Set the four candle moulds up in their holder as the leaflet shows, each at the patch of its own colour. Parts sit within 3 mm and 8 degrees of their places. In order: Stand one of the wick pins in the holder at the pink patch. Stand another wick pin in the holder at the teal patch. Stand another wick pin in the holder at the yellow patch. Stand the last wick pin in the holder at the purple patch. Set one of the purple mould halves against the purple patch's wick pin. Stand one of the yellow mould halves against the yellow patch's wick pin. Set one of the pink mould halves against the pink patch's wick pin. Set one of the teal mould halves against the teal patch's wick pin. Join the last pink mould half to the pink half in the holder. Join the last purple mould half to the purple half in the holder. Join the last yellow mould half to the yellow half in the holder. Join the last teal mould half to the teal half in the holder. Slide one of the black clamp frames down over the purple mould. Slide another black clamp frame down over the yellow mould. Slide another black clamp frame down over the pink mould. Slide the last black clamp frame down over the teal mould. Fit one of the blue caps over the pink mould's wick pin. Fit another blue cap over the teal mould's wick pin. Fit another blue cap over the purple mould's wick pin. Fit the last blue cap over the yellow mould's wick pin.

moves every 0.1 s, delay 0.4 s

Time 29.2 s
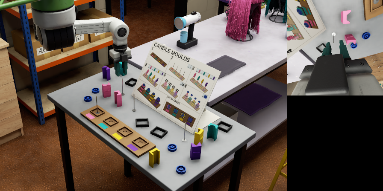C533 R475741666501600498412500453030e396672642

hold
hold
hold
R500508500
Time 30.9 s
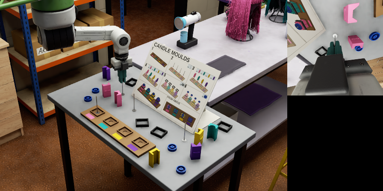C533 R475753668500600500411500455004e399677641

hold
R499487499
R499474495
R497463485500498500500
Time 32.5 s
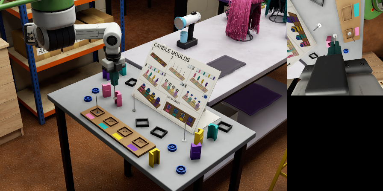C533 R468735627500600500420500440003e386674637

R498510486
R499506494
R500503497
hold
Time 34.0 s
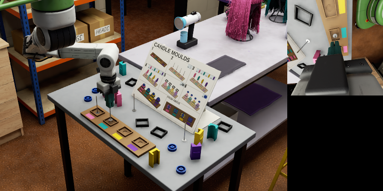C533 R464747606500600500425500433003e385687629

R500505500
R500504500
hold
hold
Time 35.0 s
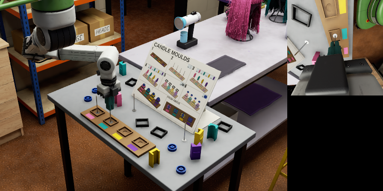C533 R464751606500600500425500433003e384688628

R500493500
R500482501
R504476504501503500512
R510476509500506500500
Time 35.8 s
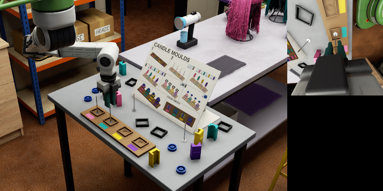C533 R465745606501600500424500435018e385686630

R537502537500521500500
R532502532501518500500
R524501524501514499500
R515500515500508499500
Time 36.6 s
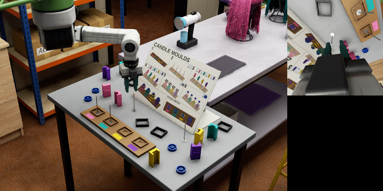C533 R488741630500600500403500475030e407675644

R500500500
hold
hold
hold
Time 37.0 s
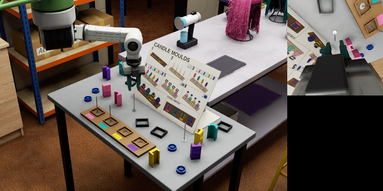C533 R490741632500600500402500480030e409674645

R500508500
R500517500
R500523500
R500522500500501500470
R500517500
R500511500
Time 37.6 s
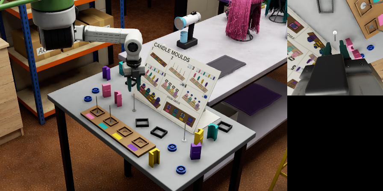C533 R490744633500600500402500479030e409675645

R500505500
hold
hold
hold
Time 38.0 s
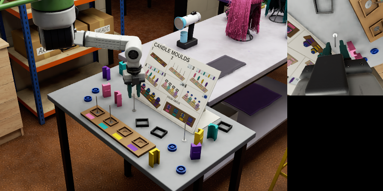C533 R491752633500600500402500480029e410679643

hold
hold
R499488498500499500500
R498478493500498500500
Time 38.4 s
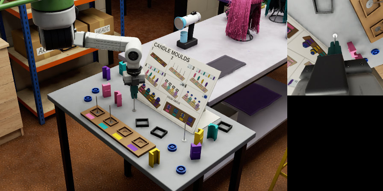C533 R491753633500600500402500480003e410680643

R496478482500494500500
R494486469500490500500
R491491454500485500500
R488494444500481500500
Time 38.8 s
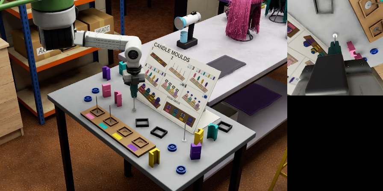C533 R490750632500600500402500479002e410679643

R487495439500480500500
R487496440499480501500
R489500446499482501500
R491505455500484500500e511520488
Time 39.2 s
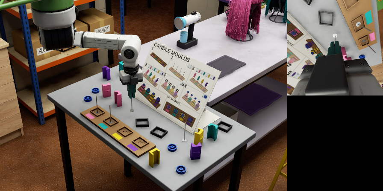C533 R487744617500600501407501463003e408681642

R494507470500490500500e510508496
R497508484499495500500e507500501
R499506494499498500500
R499503497
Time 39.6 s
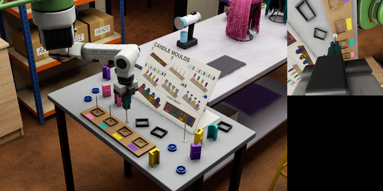C533 R483743593500600500421500439003e411692636

hold
hold
hold
hold
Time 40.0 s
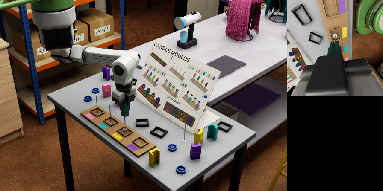C533 R481746587500600500425500433003e414694635

hold
R500501500
R499503500
R499505500
R499505500
R500505500
R500505500
R500505500
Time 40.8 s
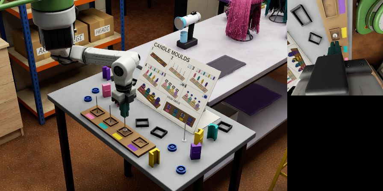C533 R481747587500600500425500434003e413694635

R500504500
R500503500
hold
hold
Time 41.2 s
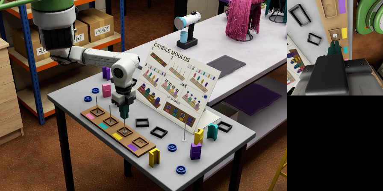C533 R481749587500600500425500434003e413694634

R500501499500500500515
hold
hold
hold
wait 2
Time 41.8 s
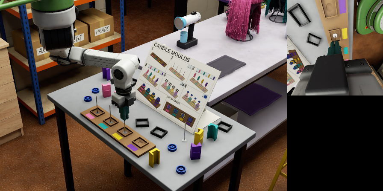C533 R481751587500600500425500434003e413695634

R500493500
R501481500
R507475499500502500512
R515477498500506500500e529485513
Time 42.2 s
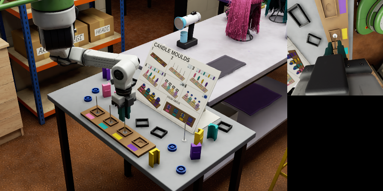C533 R481751587500600500425500434018e413695634

R527484496500510500500e543481515
R541492493500514500500e554486509
R551498491500518500500
R556500490500520500500
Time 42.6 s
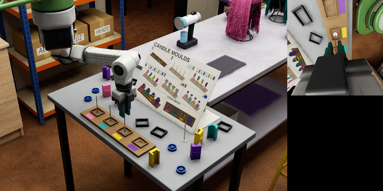C533 R482745587500600500425500434018e415693635

R558501490500520500500
R559501490500520499500
R559501490500521499500
R559501490500521499500
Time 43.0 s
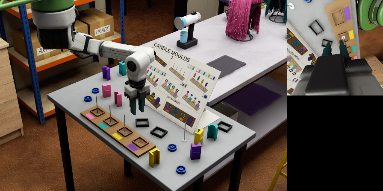C533 R498740584500600500413500450030e436688639

R555501491500519499500
R547501492500516499500
R535501494500513499500
R522500497500508499500
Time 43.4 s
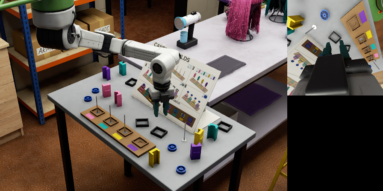C533 R522741580499600500403499478030e460683635

R512500500501504499500
R505500500
R502500500500501500500
R501500500
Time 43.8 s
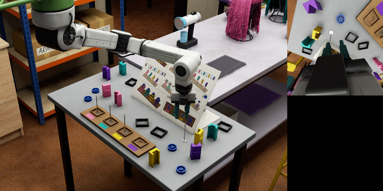C533 R542741576499600500400499502030e477679627

hold
hold
hold
hold
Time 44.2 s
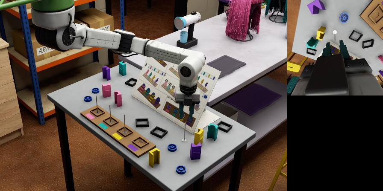C533 R545741576500600500400500506030e479678626

R500508500
R500517499e499505498
R499523499
R499522500500500499470
R500517500
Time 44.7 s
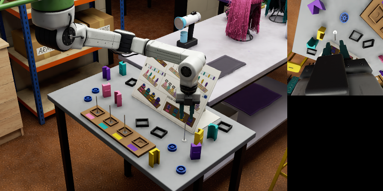C533 R545742576500600500400500506030e479678626

R500511500500500500500
R500505500
hold
R500500500
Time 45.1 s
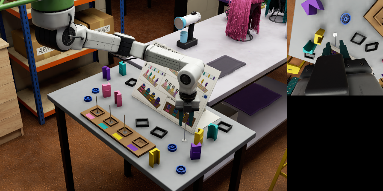C533 R545751576500600500400500506030e479682624

hold
hold
hold
hold
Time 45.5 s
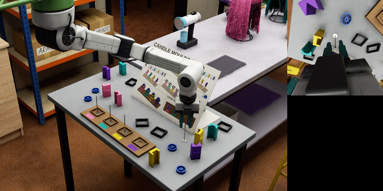C533 R545753576500600500400500506021e478683624

hold
hold
R497488499500499500500
R492478499500497500500
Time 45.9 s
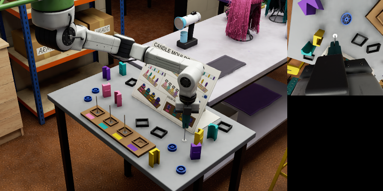C533 R545753576500600500400500506002e478683624

R481478498500491500500
R468486495500484500500
R453491492500477500500e471510513
R442494491500473501500
R437495491500470501500
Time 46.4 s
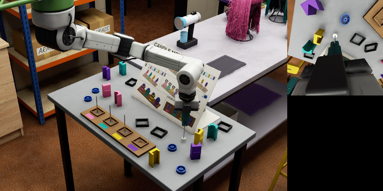C533 R544748576500600500400500504002e478682625

R437497490500470501500
R443500491500473501500
R453505492500477501500e468512503
R469508494500485501500e482502505
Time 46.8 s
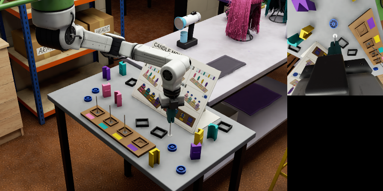C533 R526744573501600500403501474002e466686630

R483508497500492501500e492497505
R492506499e497498503
R496503500500498500500
hold
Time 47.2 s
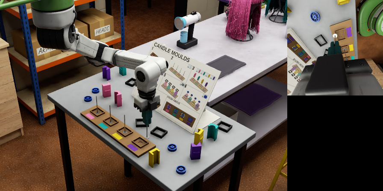C533 R503744569501600500421501439003e449694632

hold
hold
hold
hold
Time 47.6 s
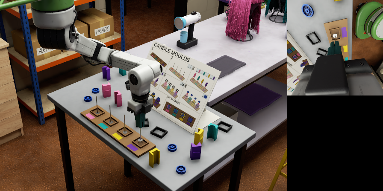C533 R498746569500600500426500433003e447693634

R500501499
R500503499
R500504499
R500505500
R500505500
R500505500
R500505500
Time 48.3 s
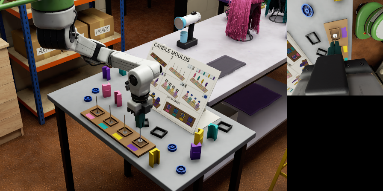C533 R498747568500600500426500433003e446693633

R500505500
R500503500
R500501500
hold
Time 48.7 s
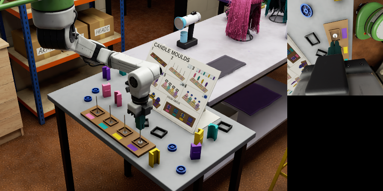C533 R498749568500600500426500433003e446694633

hold
R500501500500500500515
hold
hold
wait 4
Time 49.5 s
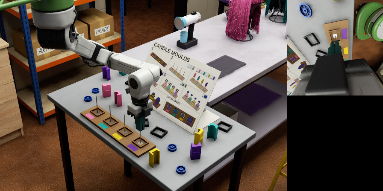C533 R498751568500600500426500433003e445694633

hold
R500492499
R501480498
R503475493500501500538
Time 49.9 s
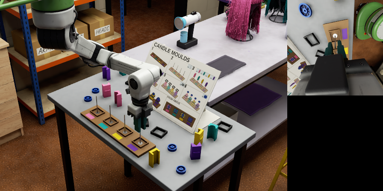C533 R498751568500600500426500433018e445695633

R507481484e529489498
R513493471500501500500e543490489
R519505458500502500500e548502476
R521512452500503500500
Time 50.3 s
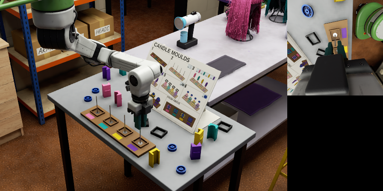C533 R498746568500600500426500433018e447694633

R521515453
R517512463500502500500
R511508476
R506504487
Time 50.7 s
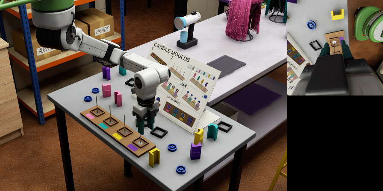C533 R504744554500600500424500435044e462692628

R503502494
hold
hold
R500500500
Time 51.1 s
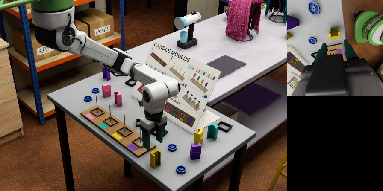C533 R511749541500600501423500437056e475696616

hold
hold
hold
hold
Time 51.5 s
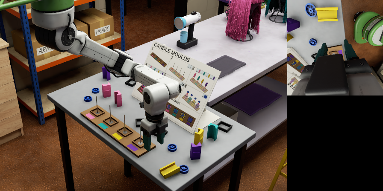C533 R511749540500600500423500437056e476697614

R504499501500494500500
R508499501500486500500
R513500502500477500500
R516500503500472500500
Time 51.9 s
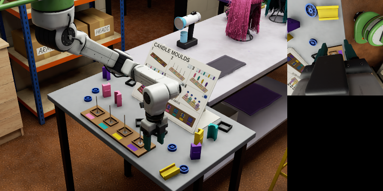C533 R511749540500600500423500437056e476697614

R518500504500468500500e500506492
R519500503500467500500e507497496
R520500503500466500500e507497495
R520499503500466499500e503504492
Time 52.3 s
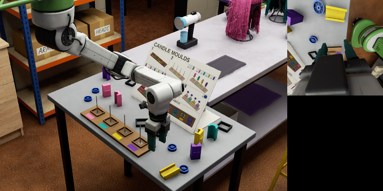C533 R515749541500600500440500420056e475699613

R520499504500466499500e500508489
R520500503500466500500e501509488
R520500504500466500500e502507488
R519500503500466500500
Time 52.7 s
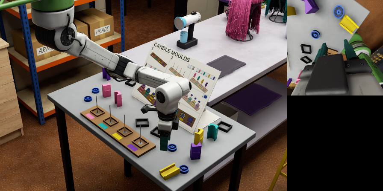C533 R523749542499600500484500401056e476700610

R519499504500466499500
R519500503500466500500
R520500504501466500500
R520500503501466500500e507501489
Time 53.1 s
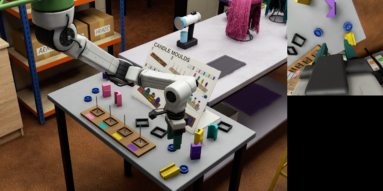C533 R532749544499600500533500406056e477703605

R520500503500466499500e507500490
R520500504500466499500
R519500504500467499500
R519499503500467500500
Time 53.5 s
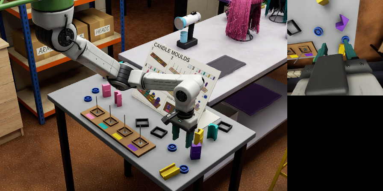C533 R540749545499600500574501433056e478705600

R517499503500470500500
R514500502500476499500
R510500502500484499500
R506500501500490500500
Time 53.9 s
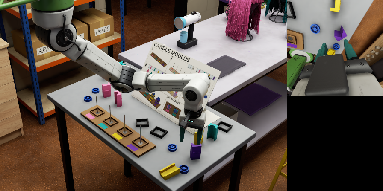C533 R548749547500600500597500476056e481706595

R502499500501495500500
R501499500
hold
hold
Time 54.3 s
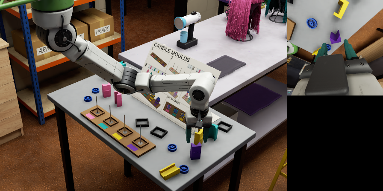C533 R554749548500600500600500508056e484705591

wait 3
R499509500e498501502
R499518500500499500500
R499523500
R500523500499500500460
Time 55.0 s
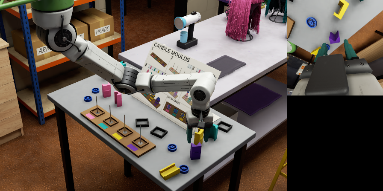C533 R554749548500600500599500510056e484705590

R500518500500500500460
R500511500500500500460
R500505500
R500502500500500499460
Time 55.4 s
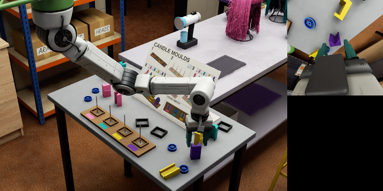C533 R554755548500600500599500511056e483706590

R500500500500500499461
R499500500500500500500
R500500500
hold
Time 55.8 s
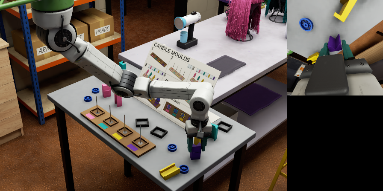C533 R554761548500600500599500511039e482708589

hold
hold
hold
R498488501500501500500
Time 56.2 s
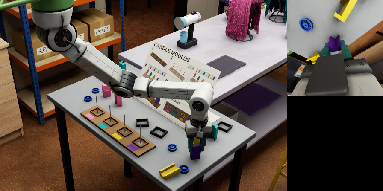C533 R554761548500600500599500511037e482708589

R496477501500504500500
R492474504500510500500
R486479505500517500500e496497515
R479483508500525500500e490498520
R475484510500531500500e488497523
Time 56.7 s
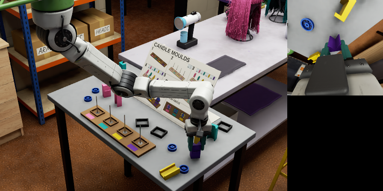C533 R553758548500600500600500510037e482708589

R473485512500534501500e490489531
R472485512500535501500e495478540
R471485512500535501500e498468545
R470485512500535501500e499463544
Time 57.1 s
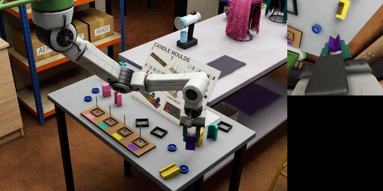C533 R547749551501600500598499481037e480707595

R470485512500535501500e495469537
R471484513500535501500e490478529
R471484512500535501500e488482524
R471484512500535501500e487482523
